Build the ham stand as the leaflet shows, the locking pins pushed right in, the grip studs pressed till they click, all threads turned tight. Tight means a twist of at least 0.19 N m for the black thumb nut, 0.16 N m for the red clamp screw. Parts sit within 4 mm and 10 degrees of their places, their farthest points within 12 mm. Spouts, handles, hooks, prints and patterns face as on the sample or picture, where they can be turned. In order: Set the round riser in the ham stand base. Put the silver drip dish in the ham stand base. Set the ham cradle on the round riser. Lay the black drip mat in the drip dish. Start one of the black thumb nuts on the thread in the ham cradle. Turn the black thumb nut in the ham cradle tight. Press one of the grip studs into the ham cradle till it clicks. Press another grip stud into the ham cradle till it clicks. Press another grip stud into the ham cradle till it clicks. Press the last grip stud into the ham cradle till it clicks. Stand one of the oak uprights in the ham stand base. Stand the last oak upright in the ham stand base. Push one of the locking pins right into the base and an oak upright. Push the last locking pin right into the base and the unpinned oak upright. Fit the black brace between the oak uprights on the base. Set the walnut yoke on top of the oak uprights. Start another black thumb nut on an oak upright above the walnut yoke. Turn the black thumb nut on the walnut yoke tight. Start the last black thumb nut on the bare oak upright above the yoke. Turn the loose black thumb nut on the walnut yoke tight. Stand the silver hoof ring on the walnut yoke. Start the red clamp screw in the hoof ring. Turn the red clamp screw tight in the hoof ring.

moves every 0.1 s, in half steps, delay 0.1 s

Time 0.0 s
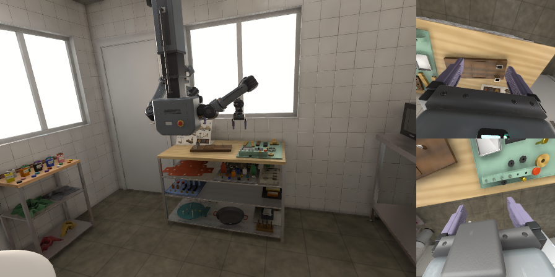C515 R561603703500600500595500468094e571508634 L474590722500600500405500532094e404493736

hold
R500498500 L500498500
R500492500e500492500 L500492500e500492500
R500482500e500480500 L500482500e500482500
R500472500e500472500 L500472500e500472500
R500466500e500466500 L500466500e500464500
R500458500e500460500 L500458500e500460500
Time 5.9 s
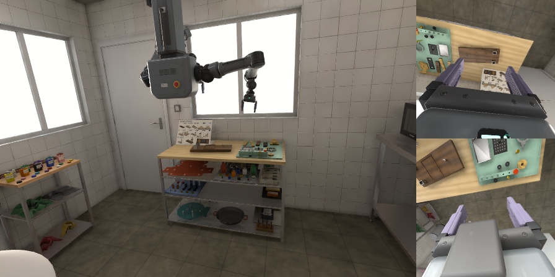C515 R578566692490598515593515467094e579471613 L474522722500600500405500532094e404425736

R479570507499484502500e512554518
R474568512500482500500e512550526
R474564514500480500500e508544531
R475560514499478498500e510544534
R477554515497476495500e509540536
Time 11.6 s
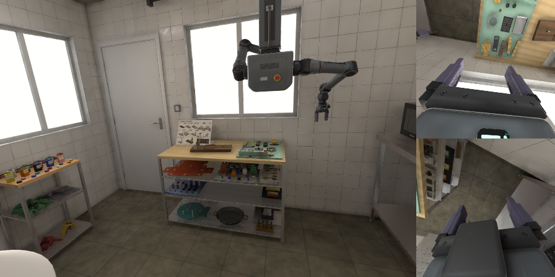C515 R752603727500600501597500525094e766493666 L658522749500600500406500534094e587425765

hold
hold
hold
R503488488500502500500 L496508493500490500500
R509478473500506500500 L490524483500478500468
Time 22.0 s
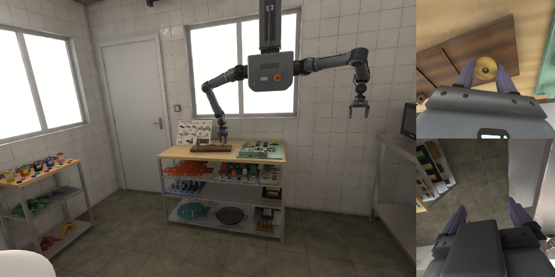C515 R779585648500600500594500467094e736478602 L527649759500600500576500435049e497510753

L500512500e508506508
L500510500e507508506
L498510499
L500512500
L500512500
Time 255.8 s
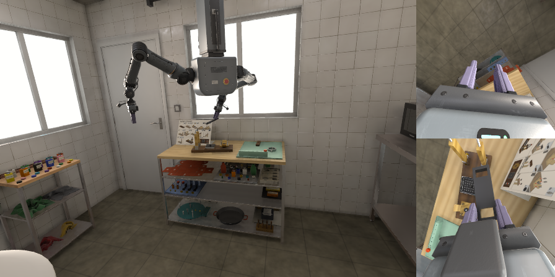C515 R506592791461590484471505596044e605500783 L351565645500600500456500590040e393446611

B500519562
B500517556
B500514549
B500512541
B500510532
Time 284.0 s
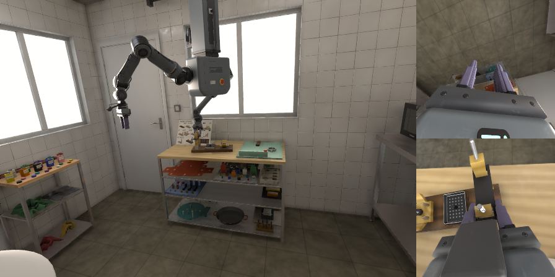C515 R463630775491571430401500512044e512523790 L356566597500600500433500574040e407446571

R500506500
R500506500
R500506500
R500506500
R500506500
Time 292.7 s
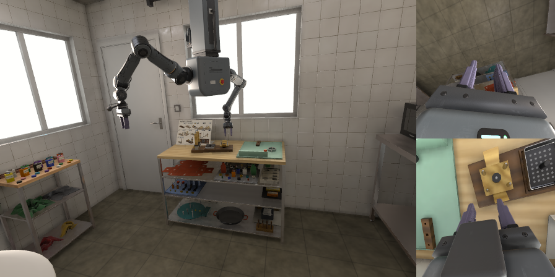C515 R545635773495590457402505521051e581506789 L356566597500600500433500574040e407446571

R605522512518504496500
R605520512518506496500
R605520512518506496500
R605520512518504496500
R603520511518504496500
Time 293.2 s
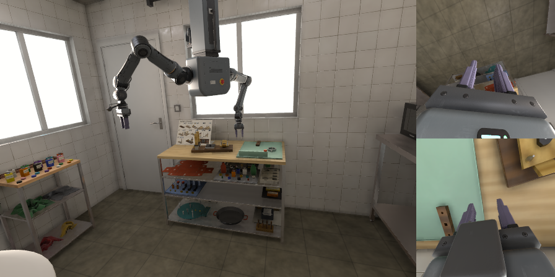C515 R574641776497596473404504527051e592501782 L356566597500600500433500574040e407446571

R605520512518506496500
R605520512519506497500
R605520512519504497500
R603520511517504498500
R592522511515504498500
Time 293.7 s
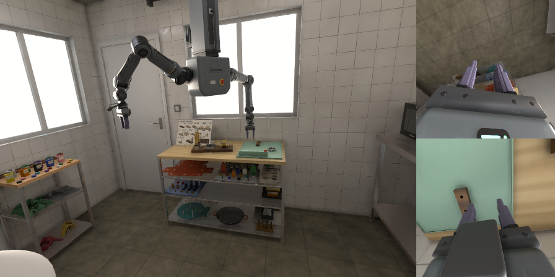C515 R602646780499599490405502531051e595502779 L356566597500600500433500574040e407446571

R580522509515504498500
R550524505
R526524503504502499500
R506516502
hold
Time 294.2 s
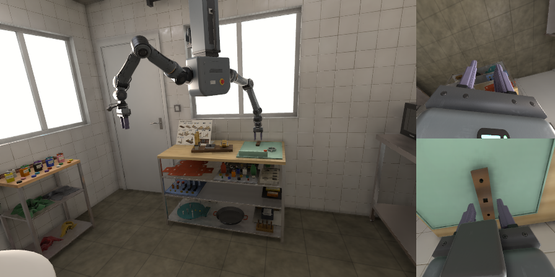C515 R620653782500600499406500534051e594512776 L356566597500600500433500574040e407446571

hold
R499500502
R499502502
R501512502
R500524500
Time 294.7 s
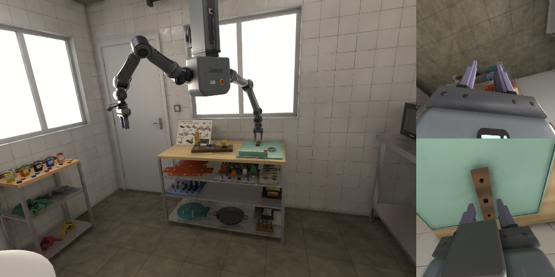C515 R620653782500600500406500534051e594512776 L356566597500600500433500574040e407446571

R498536499
R500542500
R500536500
R500526500502500501500
R501512502
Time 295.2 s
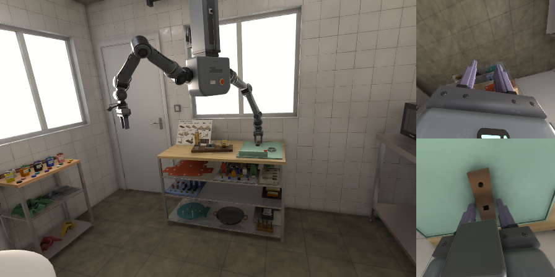C515 R620662782500600500406500534051e590523773 L356565597500600500433500574040e407446571

hold
R499500502
R500500500500500500460
R501500498500500500460
R500500500500500500460
R500500500
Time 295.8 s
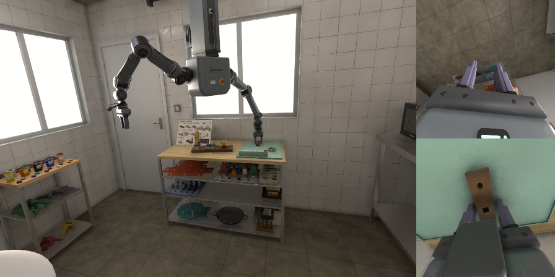C515 R620664782500600500406500534051e590525772 L356566597500600500433500574040e407446571

hold
R500500500500500500460
R500500500500500500490
R500500500500500500490
R500500500500500500490
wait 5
R501482498
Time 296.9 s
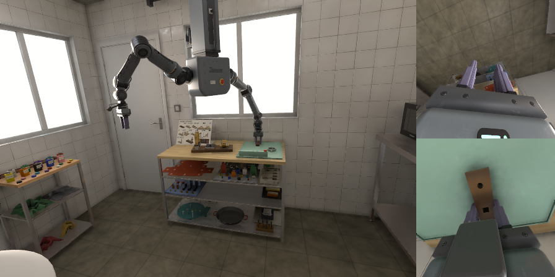C515 R620664782500600500406500534036e590525772 L356566597500600500433500574040e407446571

R496464499
R480452499
R455452492500498500500
R427458486500496500500
R409462484498496499500
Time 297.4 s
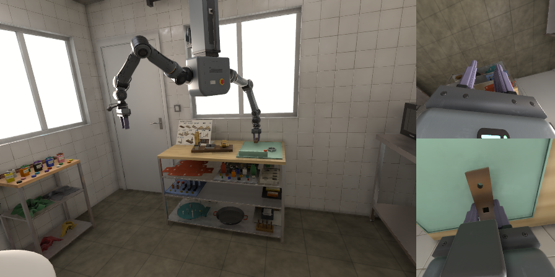C515 R614654781500600501406500533036e593512777 L356566597500600500433500574040e407446571

R401464484498496499500
R401466482499494502500
R401466482
R401466482500496500500
R401466482500496500500
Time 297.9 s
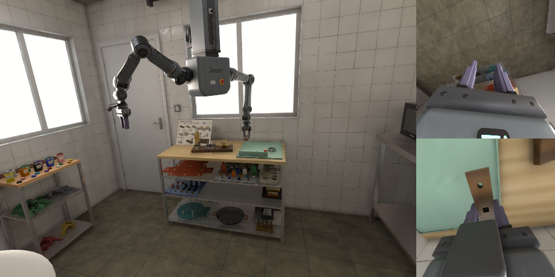C515 R587644776500600501404500530036e597499778 L356566597500600500433500574040e407446571

R401466482500496500500
R401466484498496499500
R401466484498496499500
R401466482500496500500
R402466480499496502500
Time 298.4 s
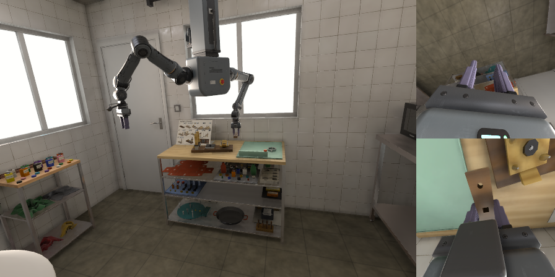C515 R559634771500600500403500526036e596497779 L356566597500600500433500574040e407446571

R403466482499496502500
R403466484500496500500
R401466482500496500500e452528531
R399466481500496500500e443532534
R401464484500494500500
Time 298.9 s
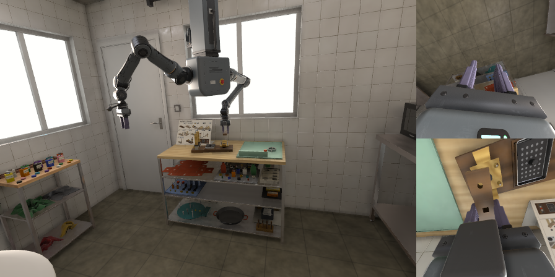C515 R532625766499600501402499522036e588503785 L356566597500600500433500574040e407446571

R401466482
R403466482500496500500
R401466482501496498500
R401466484499496498500
R401466484498496499500e392520525
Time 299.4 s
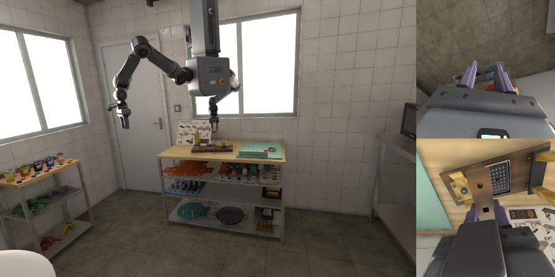C515 R505615761500600501402500517036e567513793 L356566597500600500433500574040e407446571

R403466482500496500500e389510520
R404466480500496500500e381490520
R412472482500496500500e384474516
R426480488500496500500e402466511
R453496491e433476503
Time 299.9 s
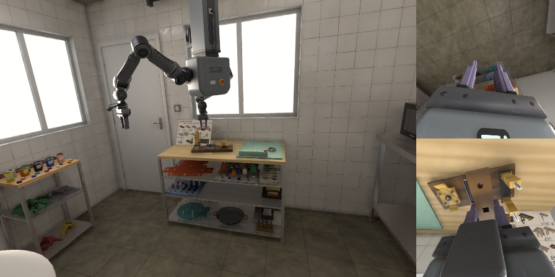C515 R480607756500600500401500514036e536513799 L356566597500600500433500574040e407446571

R474510495e463490498
R490510497
hold
hold
hold
R486500513502500501500
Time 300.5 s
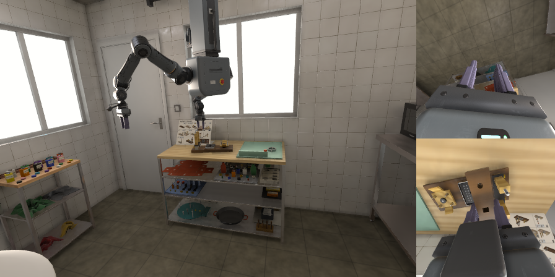C515 R475608755500600500401500513036e526510799 L356566597500600500433500574040e407446571

R472500528504500499500
R456498542504500499500
R450498549506500500500
R457504542506500500500
R472508526
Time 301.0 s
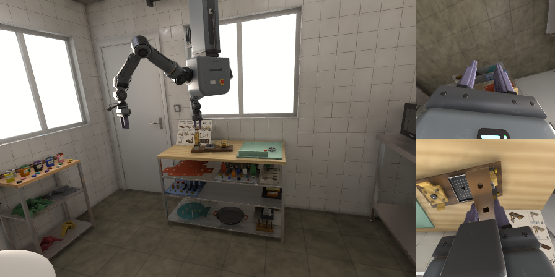C515 R466608763500600504401500513036e521509798 L356566597500600500433500574040e407446571

R487506511
R497502505502500501500
hold
hold
hold
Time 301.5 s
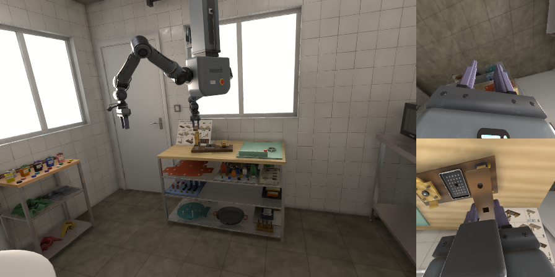C515 R462609767500600506401500513036e519509798 L356566597500600500433500574040e407446571

R501502498
R501504498
R500506500
R500508500
R499506498
R499504496498500499500
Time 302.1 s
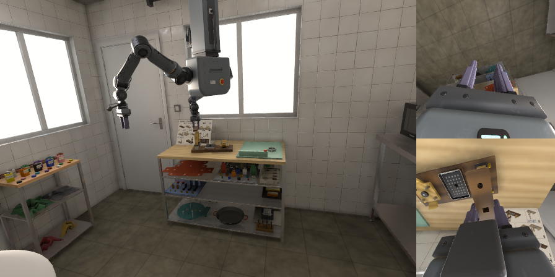C515 R462610767500600506401500513036e519510798 L356566597500600500433500574040e407446571

R501506496494500500500
R501510498489498501500
R500510500
R499510502
R500510500
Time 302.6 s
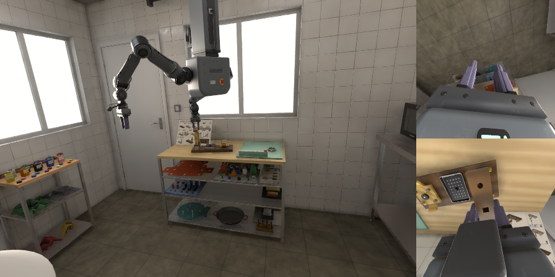C515 R462613766500600500401500512036e520511798 L356566597500600500433500574040e407446571

R500510500
R500512500
R500512500
R500510500
R500510500
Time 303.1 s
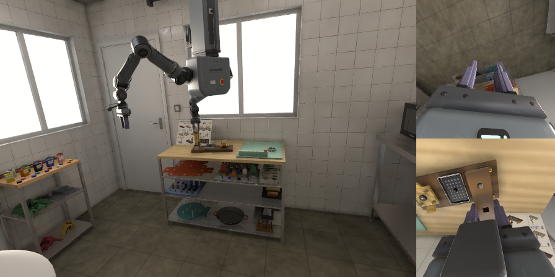C515 R462616766500600501401500512036e520513797 L356566597500600500433500574040e407446571

R500512500
R500512500
R500510500
R500510500
hold
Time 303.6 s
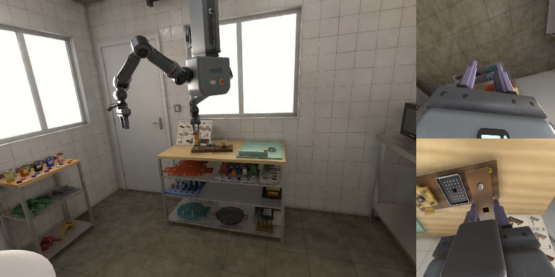C515 R462618766500600500401500512036e520514796 L356565597500600500433500574040e407446571

R500500500
hold
R500500500
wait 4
R500500500500500500510
hold
hold
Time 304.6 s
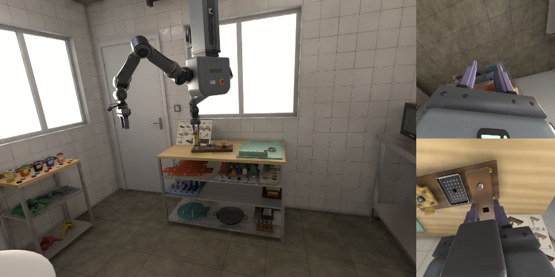C515 R462618766500600500401500512036e520514796 L356565597500600500433500574040e407446571

hold
hold
hold
R500482500
R502462499
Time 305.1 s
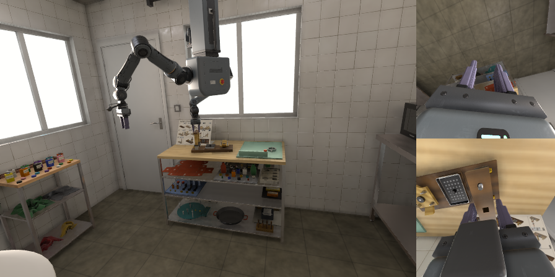C515 R462618766500600500401500512046e520514796 L356566597500600500433500574040e407446571

R510454501500498500500
R522458502500496500491
R548476505500492500500
R575498508500490500500
R595516507499488498500
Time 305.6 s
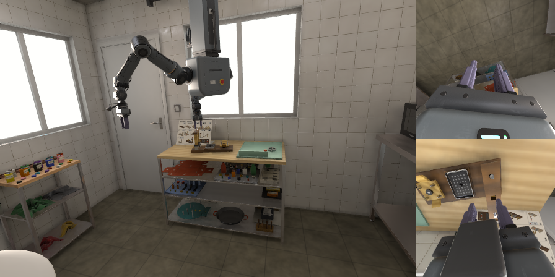C515 R470609767500600501400499508046e526509799 L356565597500600500433500574040e407446571

R599526508500486500500
R601532509500486500500
R602534507500488500500e591492492
R595532507500488500500
R585530507500488500500
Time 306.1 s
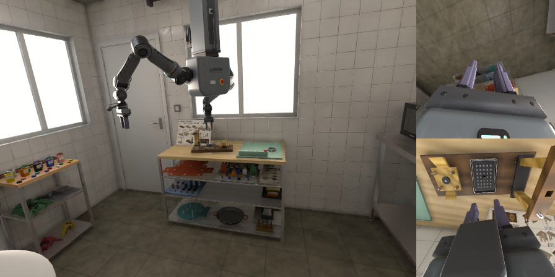C515 R497616769500600501400500496037e551508799 L356565597500600500433500574040e407446571

R565524505500492500500
R543516503500494500500
R520506503
hold
R500500500
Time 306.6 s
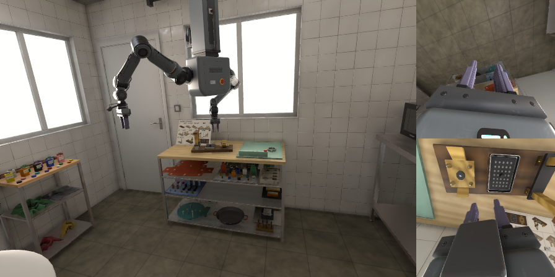C515 R510621770500600500401500490037e565507796 L356566597500600500433500574040e407446571

hold
B500500499
B500503492
B500509480
B501515466
B501520452
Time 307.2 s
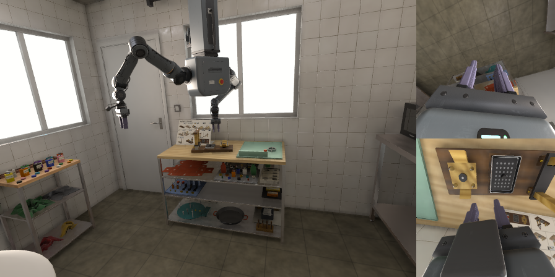C515 R512621768500600500400500494037e568507793 L351566601500600500436500577040e403446573

B502524442
B502528434
B502530430
B503530428
B503529429
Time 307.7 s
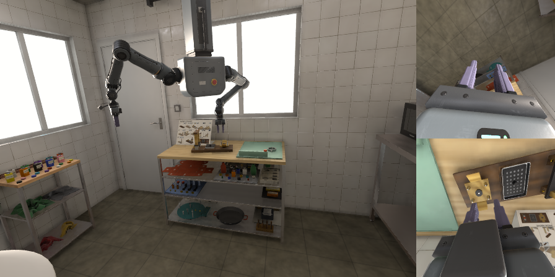C515 R523621754500600500402500518037e582507767 L327566630500600500456500590040e372446589

B502527434
B502524441
B501520452
B501515464
B500509478
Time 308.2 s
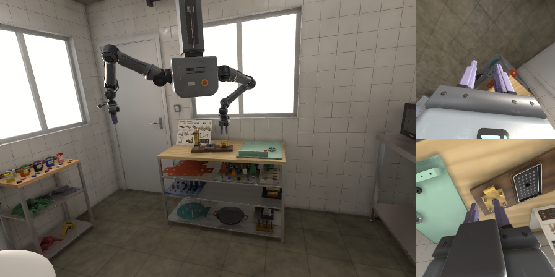C515 R530621739500600501408500539037e591507736 L312565661500600500477500597040e345446613

B500504491
hold
hold
hold
hold
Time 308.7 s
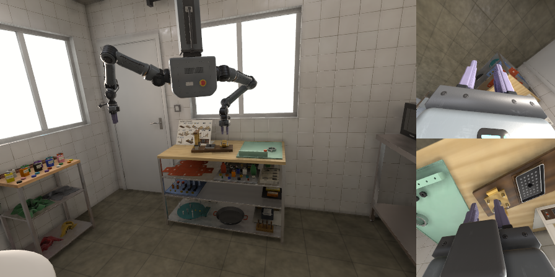C515 R531621737500600501409500541037e592507731 L310566665500600500480500598040e341446618

hold
R509496496500498500500
R522496489
R543508479500494500500
R560524471500490500500
R574536462500490500500
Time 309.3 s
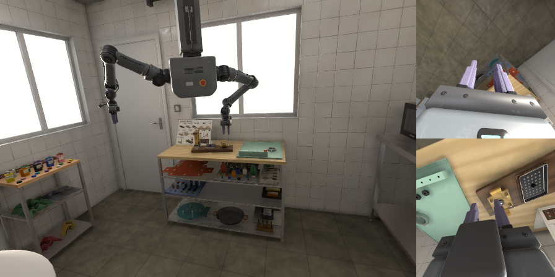C515 R536621735500600500408500539037e595505727 L310565665500600500480500598040e341446617

R581540460500490500500
R584540457500488500500
R584540458500488500500
R584540458500488500500
R584540458500488500500
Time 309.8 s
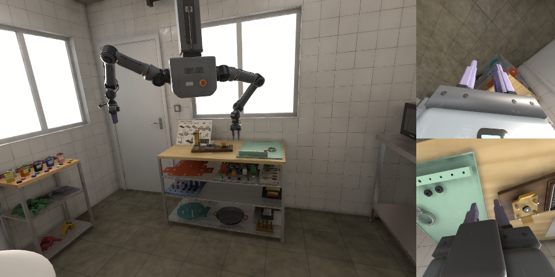C515 R558632724500600500404500529037e604502713 L310566665500600500480500598040e341446617

R584540458500488500500
R584540458500486500500
R584540458500488500500
R582540458500488500500e505508481
R575540460500488500500e502514486
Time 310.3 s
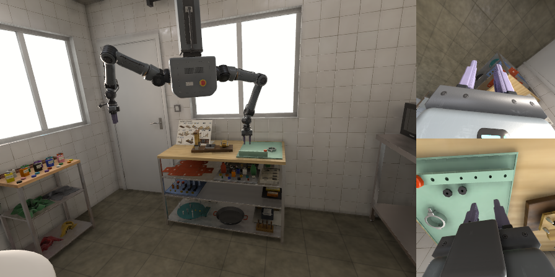C515 R581643712500600500402501518037e607502706 L310566665500600500480500598040e341446618

R567538466500490500500e497520495
R542534482e494524500
R522528489500498500500
R505518495
hold
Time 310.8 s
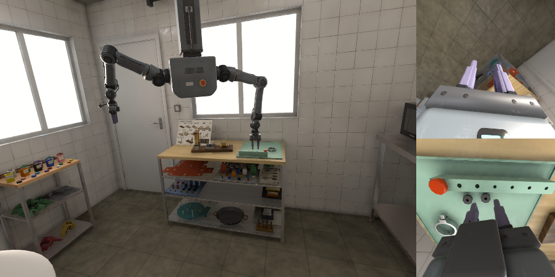C515 R596653705500600500401500510037e606508705 L310565665500600500480500598040e341446617

hold
hold
R500512500
R499524502
R498534501
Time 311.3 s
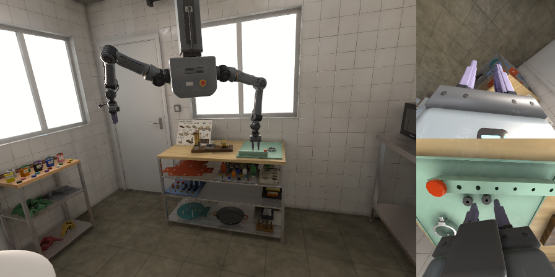C515 R596655705500600500401500510037e606509705 L310566665500600500480500598040e341446618

R498540501
R500536500
R500526500
R500512500
hold
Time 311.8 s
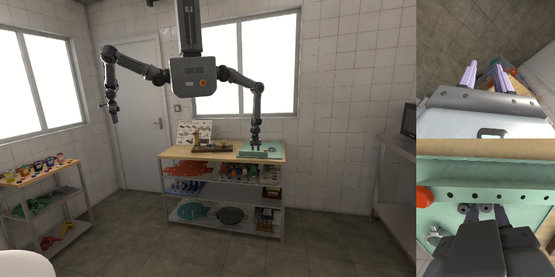C515 R596664705500600500401500510037e601518708 L310566665500600500480500598040e341446618

hold
R502500501502502501463
hold
R501500498500500500500
hold
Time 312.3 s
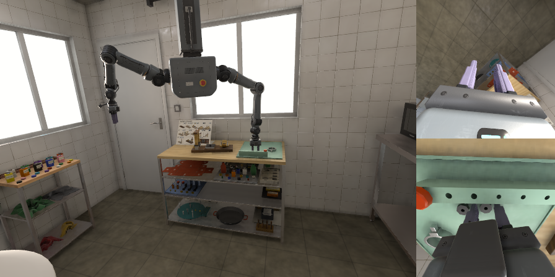C515 R596664705500600501401500511037e601519708 L310566665500600500480500598040e341446618

hold
hold
hold
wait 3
R500476500
R498450501
